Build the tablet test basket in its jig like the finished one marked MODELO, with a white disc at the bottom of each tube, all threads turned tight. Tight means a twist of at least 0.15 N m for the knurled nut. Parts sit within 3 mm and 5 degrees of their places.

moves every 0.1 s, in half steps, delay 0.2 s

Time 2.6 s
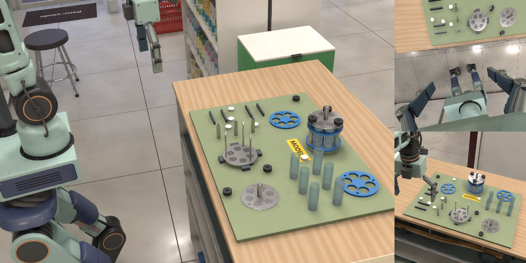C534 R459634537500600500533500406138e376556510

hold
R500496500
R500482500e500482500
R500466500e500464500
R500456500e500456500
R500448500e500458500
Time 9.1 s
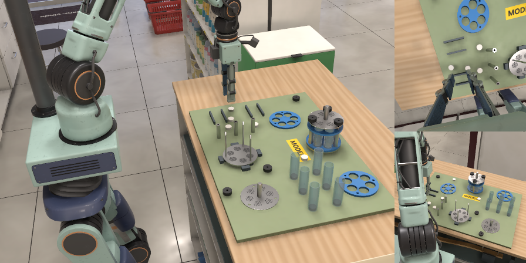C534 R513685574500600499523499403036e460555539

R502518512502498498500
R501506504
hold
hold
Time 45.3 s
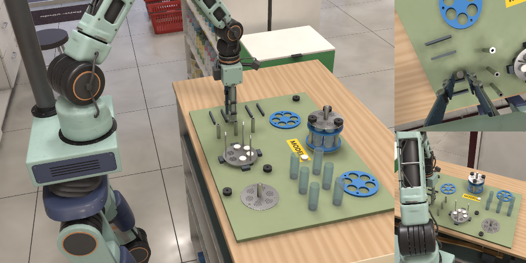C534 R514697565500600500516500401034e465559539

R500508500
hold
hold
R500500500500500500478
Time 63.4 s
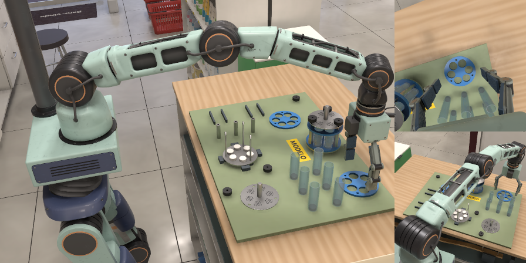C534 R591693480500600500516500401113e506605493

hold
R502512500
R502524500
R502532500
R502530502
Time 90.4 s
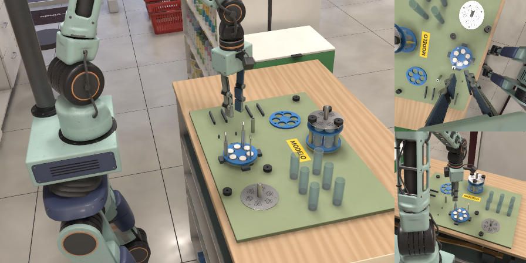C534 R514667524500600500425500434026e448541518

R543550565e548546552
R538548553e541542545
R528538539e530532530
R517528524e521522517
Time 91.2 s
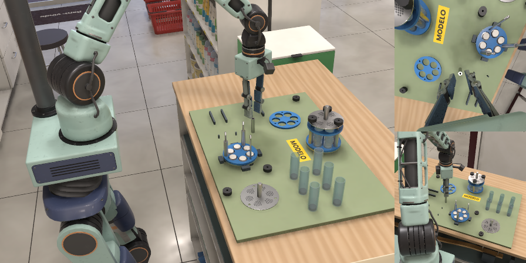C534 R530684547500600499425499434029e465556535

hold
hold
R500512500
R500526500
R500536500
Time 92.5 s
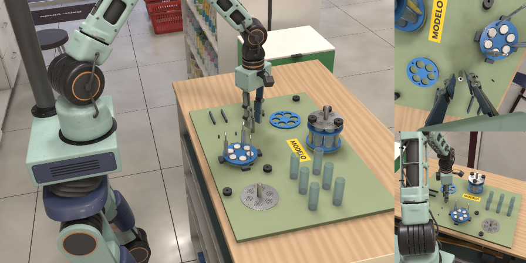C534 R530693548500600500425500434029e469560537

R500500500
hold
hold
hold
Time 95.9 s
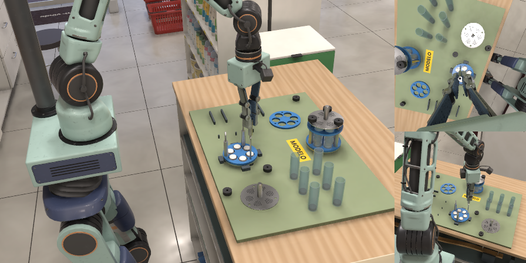C534 R523668508502600500425501434010e454543514

R500510500
R500510500
R500510500
R500512500
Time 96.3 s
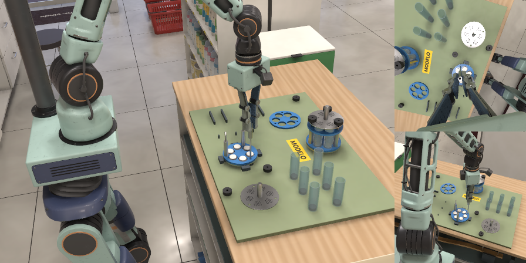C534 R524670508501600500425501434010e455544514

hold
R502500500
R500500500
hold
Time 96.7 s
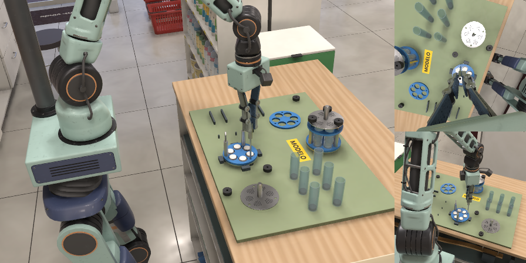C534 R523670508502600500425501434010e456544515

hold
hold
hold
R500516500
R500536500
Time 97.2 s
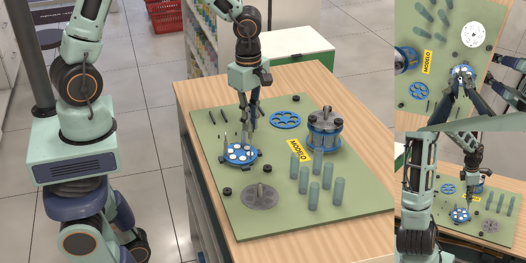C534 R523671508502600500425501434010e455544515

R500550500
R500554500
R498552500
R500546500
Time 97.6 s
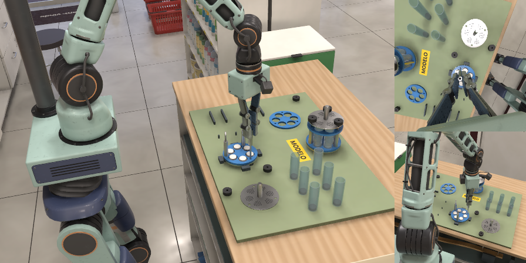C534 R524677508501600500425501434010e460546516

R500532500
R500520500500500498513
R500510500
hold
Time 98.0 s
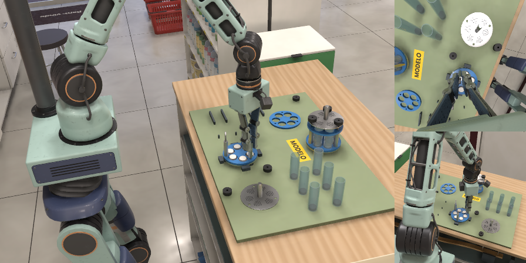C534 R523687508501600499425501434010e466550517

hold
hold
hold
R500482500
R500460500
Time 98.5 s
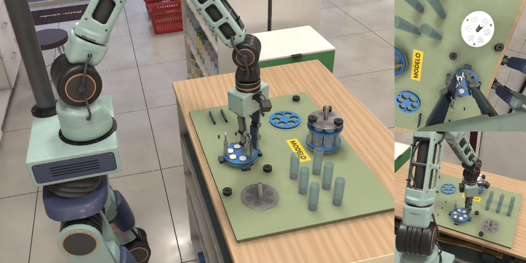C534 R523688508502600499425501434023e466551517

R498436500
R502426498
R514444488
R529474474500500502504
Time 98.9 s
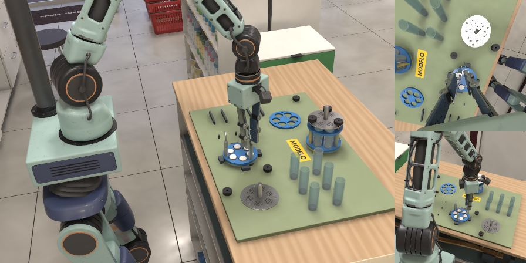C534 R523680508502600499425501434023e461547516

R550492455
R568496438500500502507
R577498431
R581500428500500500504
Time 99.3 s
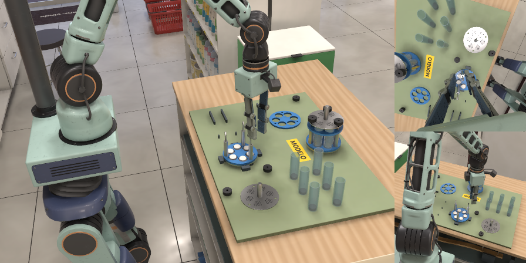C534 R528672504502600500425501434026e461547514

R582504426
R582506426500500500503
R582506426
R580508426498500500503
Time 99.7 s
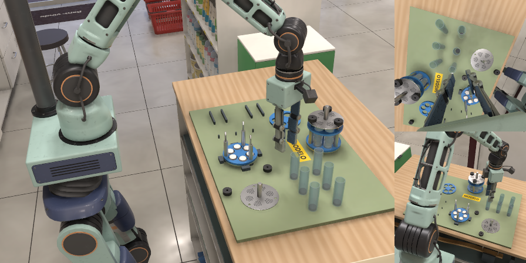C534 R545672489501600500425500434035e475555508

R579508428
R572512435
R554514450500500498500
R536512469
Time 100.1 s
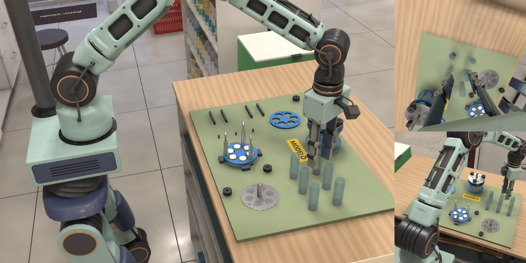C534 R565674471499600500425499434041e490570500

R518506485
R506504497
hold
hold
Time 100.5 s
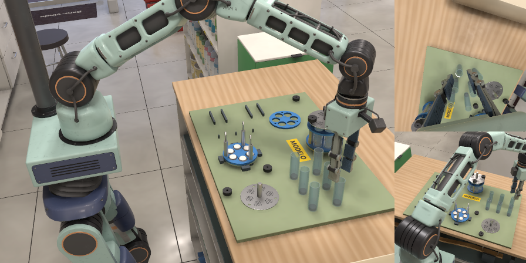C534 R573676464499600500425499434041e496579494

hold
hold
R502516500
R502532502
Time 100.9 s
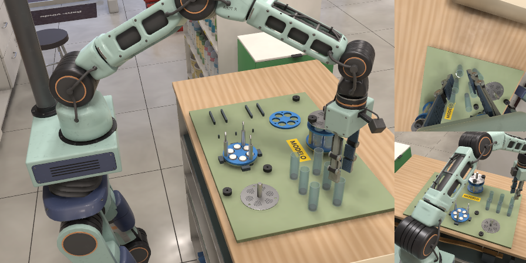C534 R573677464500600500425499434041e496579494

R502536502
R502524500
R500512500
hold
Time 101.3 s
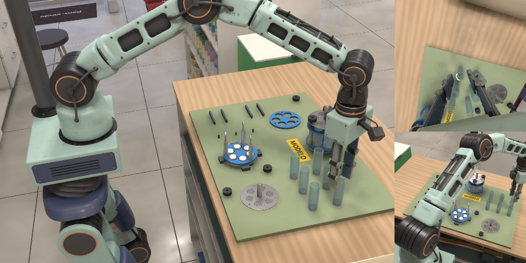C534 R574683464500600500425499434041e497581494

R500502500
R500500500500500500476
hold
hold
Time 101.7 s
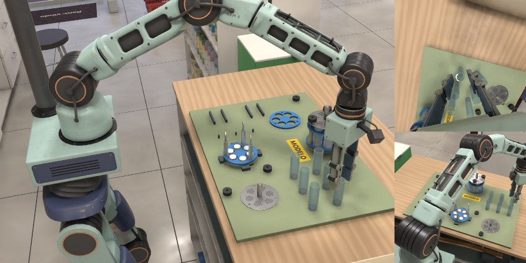C534 R574684464500600500425500434041e497582494

hold
hold
hold
hold
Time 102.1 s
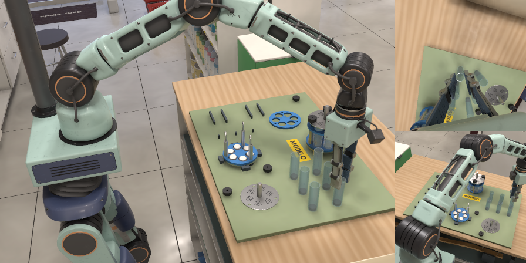C534 R574684464500600500425499434024e497582494

R500500500500500500490
hold
hold
hold
hold
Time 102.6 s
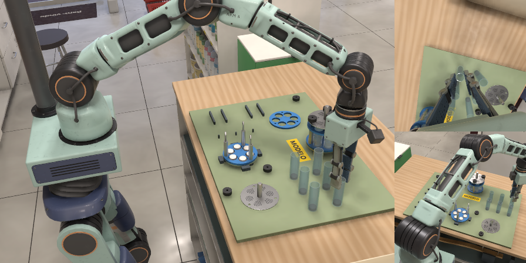C534 R574684464500600500425499434024e497582494

R500488500
R498470500
R491446505
R480428515
R462424530
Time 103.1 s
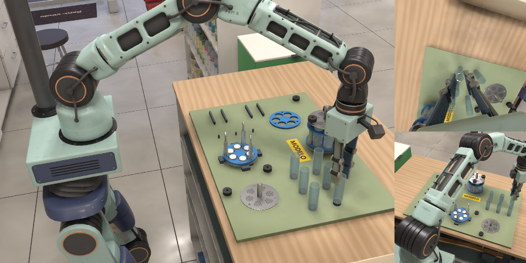C534 R573679464500600500425499434024e497581494

R445430542
R433440552
R425452557
R424464559
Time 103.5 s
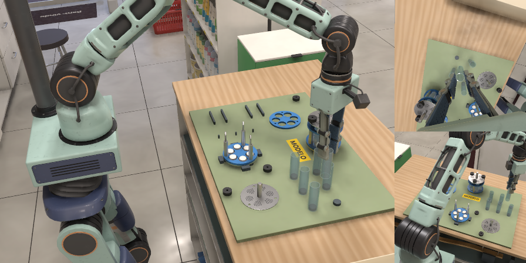C534 R564664471501600500425500434024e487567499

R420470562
R418478562
R418482562
R418488564
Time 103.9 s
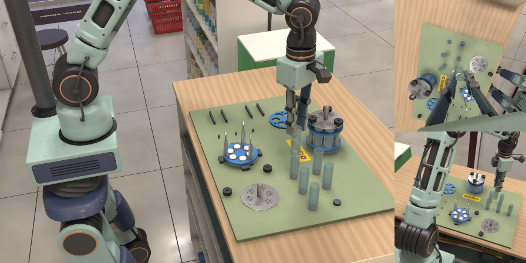C534 R549657482501600499425500434024e471552506

R416492564
R418498564
R420504562
R425514557
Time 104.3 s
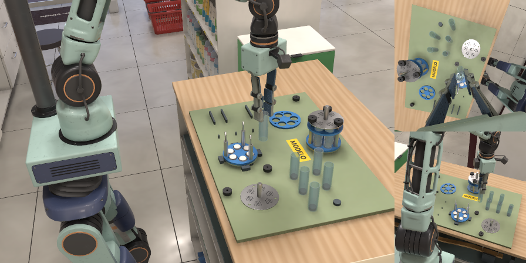C534 R531654496500600499425500434024e454542509

R434522550
R456524534
R480522517
R493516507
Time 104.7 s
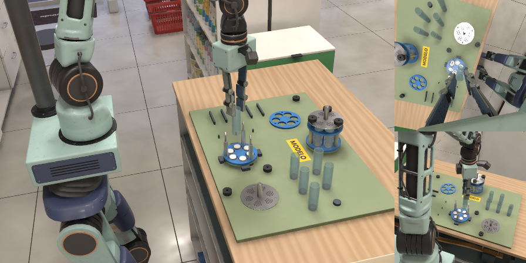C534 R514656509500600499425500434024e441538508

hold
R500500500
hold
hold
R500514500502500500500
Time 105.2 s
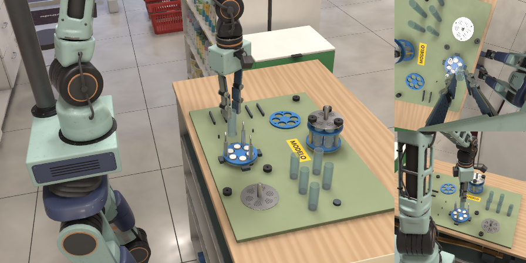C534 R511660511500600499425499434024e441538508

R500530500504500499500
R500544498
R500550500
R500544500
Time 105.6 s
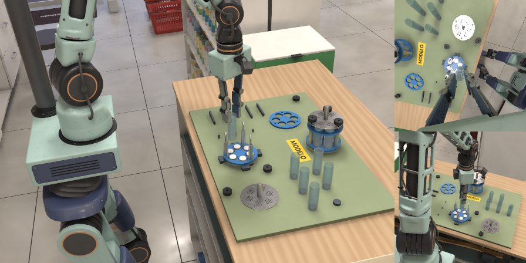C534 R512664511500600501425501434024e443538509

R500532500
R500518500
R500506500
hold
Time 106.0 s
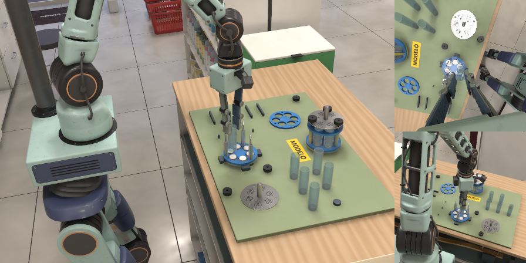C534 R511673511500600501425500434024e449541511

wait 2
R500502500
R500506500
R500510500e507504509
R500512500e509504509
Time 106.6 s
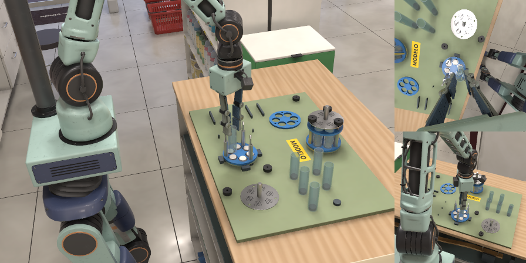C534 R512673511500600501425501434024e449541511

R500510500e509504505
R500510498e507504503
R500510500
R500510500
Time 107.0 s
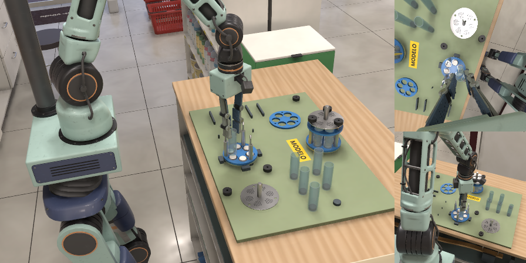C534 R511675511500600501425501434024e451542513

R500510500
R498510500
R500508500
R500508500
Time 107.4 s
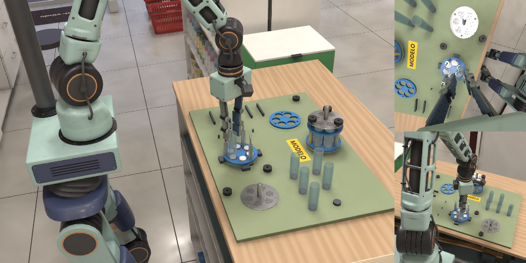C534 R511678511500600501425501434024e453542513

R500508500
R500508500
R500506500
hold
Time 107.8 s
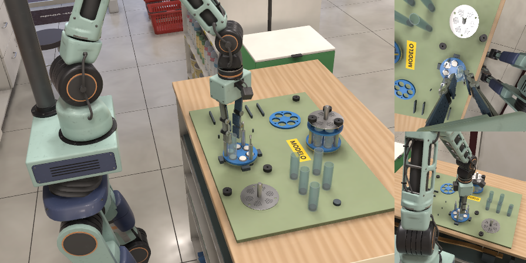C534 R511680511500600501425501434024e454543514

hold
hold
R500500500500498500510
R500500500500498500508
hold
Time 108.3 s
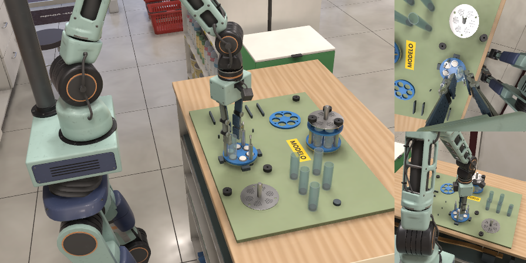C534 R511680511500600501425501434024e455543514

hold
R500492500
R500478500
R507466493
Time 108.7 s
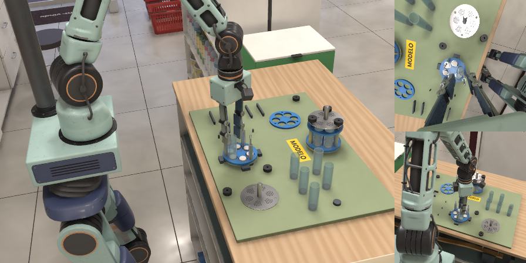C534 R511680511500600501425501434032e455543514

R524460481
R545466463500500502504
R567478446
R582490434498498500506
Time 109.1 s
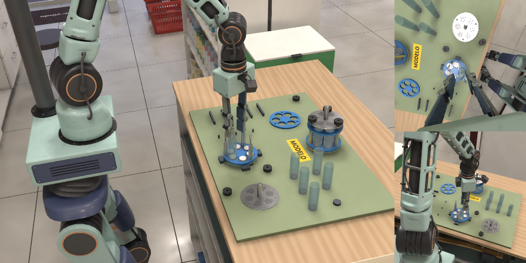C534 R515673508500600501425501434032e451542512

R583500430
R583504430
R585510431500498498500
R582514434498498498504
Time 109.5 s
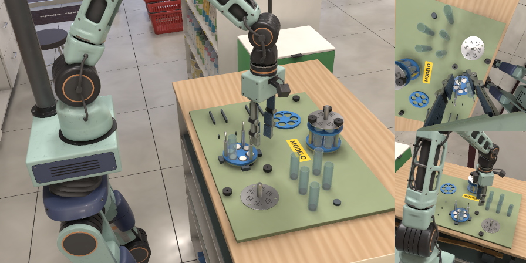C534 R532671494499600501426500433038e463547510

R578518436498498498500
R565518446
R545518461
R525514480
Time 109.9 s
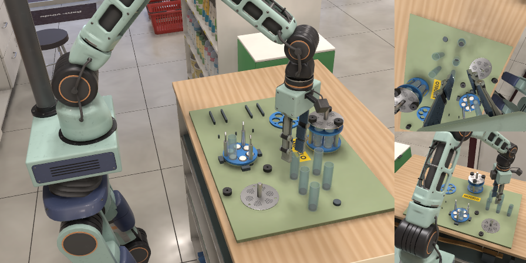C534 R550674480499600500427499432042e478557505

R509508495
hold
R498500500
hold
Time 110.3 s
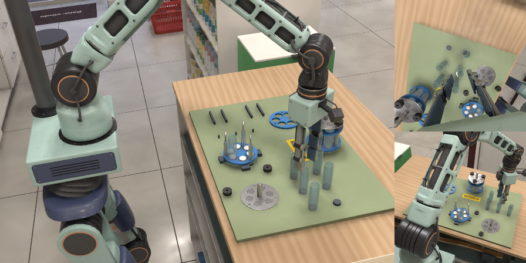C534 R555677476499600500427500432042e484563502

hold
hold
R500516500
R500532498
R500534498
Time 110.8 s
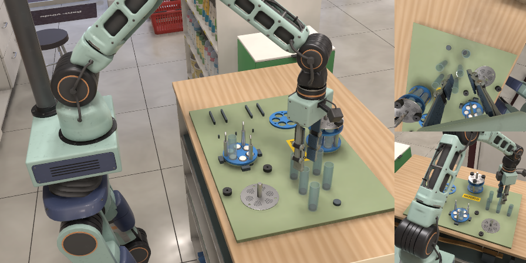C534 R554677476500600500427500432042e483562502

R500524500
R500512500
hold
hold
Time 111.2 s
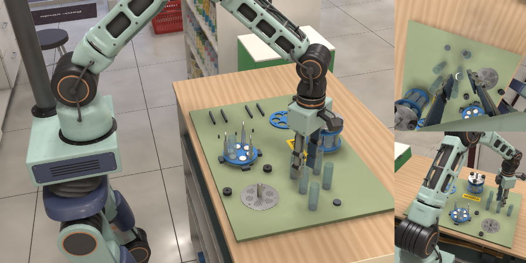C534 R555683476500600500427500432042e486565502

R498500500500500500475
hold
R500500500
hold
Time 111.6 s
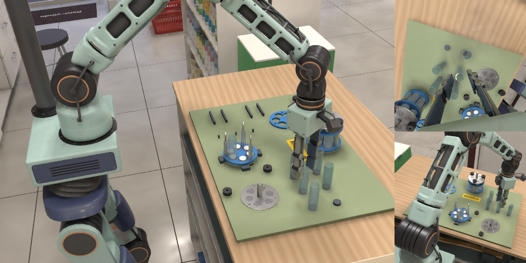C534 R554683476500600500427500432040e486565502

hold
hold
hold
R500500500500500500490
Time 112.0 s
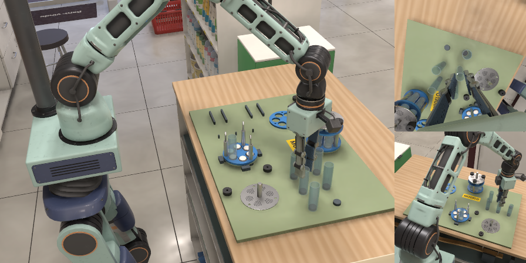C534 R554683476500600500427500432024e486565502

hold
hold
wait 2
R500486500
R498472500500498500500
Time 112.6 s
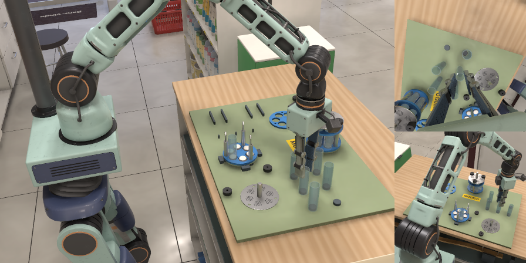C534 R554683476500600500427500432023e486565502

R489466510
R478468519500496500500
R463462536500494500500
R450454547500492502500
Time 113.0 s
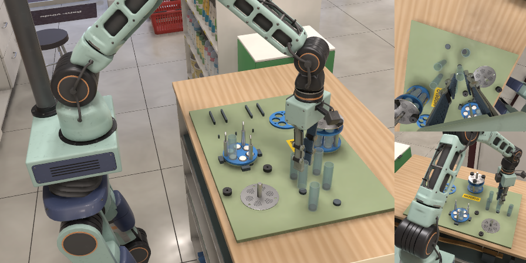C534 R553678477500600500428500431023e483562502

R441452557500492502500
R438452559500492502500
R435454558500490502500
R436454560500490502500
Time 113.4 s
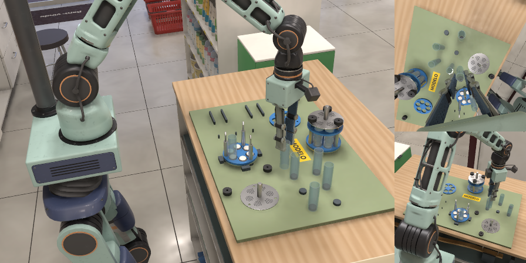C534 R542668487500600500432500427023e472552506

R436458560500490502500
R436460560500492502500
R443468553500494502500
R456478543500494502500
